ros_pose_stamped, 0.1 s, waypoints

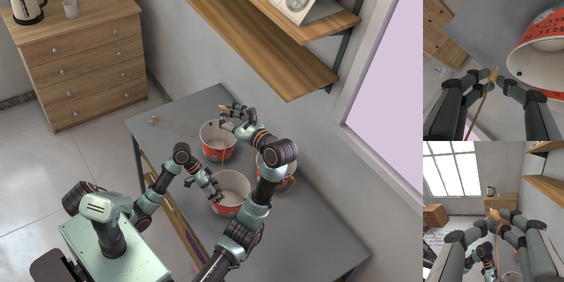R 520 75 691, 7 98 -18, 100 -7 0, 0, tips 0 -6 144, 12 17 148, -12 -1 142. L 524 65 218, 24 -69 -68, 70 61 -37, 4, tips 0 12 144, 12 -13 147, -12 -5 144. Base. Camera -88 -508 1576, 44 46 -77, 75 -66 4
right_pose: {position: {x: 0.5197, y: 0.0751, z: 0.6911}, orientation: {x: -0.561, y: -0.523, z: -0.469, w: 0.437}}
right_gripper: {position: 0.0000}
right_thumb: {thumb_x: 0.0000, thumb_y: -0.0065, thumb_z: 0.1438}
right_index: {index_x: 0.0115, index_y: 0.0166, index_z: 0.1484}
right_middle: {middle_x: -0.0115, middle_y: -0.0009, middle_z: 0.1420}
left_pose: {position: {x: 0.5244, y: 0.0651, z: 0.2179}, orientation: {x: 0.318, y: 0.859, z: -0.310, w: 0.255}}
left_gripper: {position: 0.0039}
left_thumb: {thumb_x: 0.0000, thumb_y: 0.0122, thumb_z: 0.1443}
left_index: {index_x: 0.0115, index_y: -0.0127, index_z: 0.1467}
left_middle: {middle_x: -0.0115, middle_y: -0.0050, middle_z: 0.1444}
base: {forward: 0.0000, left: 0.0000, turn_left: 0.000}

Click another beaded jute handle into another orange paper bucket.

right_pose: {position: {x: 0.5197, y: 0.0759, z: 0.6910}, orientation: {x: -0.559, y: -0.525, z: -0.470, w: 0.437}}
right_thumb: {thumb_x: 0.0000, thumb_y: 0.0047, thumb_z: 0.1378}
right_index: {index_x: 0.0115, index_y: -0.0033, index_z: 0.1404}
right_middle: {middle_x: -0.0115, middle_y: -0.0015, middle_z: 0.1419}
left_pose: {position: {x: 0.5248, y: 0.0654, z: 0.2179}, orientation: {x: 0.317, y: 0.858, z: -0.309, w: 0.262}}
left_gripper: {position: 0.0000}
left_thumb: {thumb_x: 0.0000, thumb_y: 0.0061, thumb_z: 0.1419}
left_index: {index_x: 0.0115, index_y: -0.0050, index_z: 0.1443}
left_middle: {middle_x: -0.0115, middle_y: -0.0040, middle_z: 0.1441}
base: {forward: 0.0002, left: 0.0001, turn_left: 0.000}
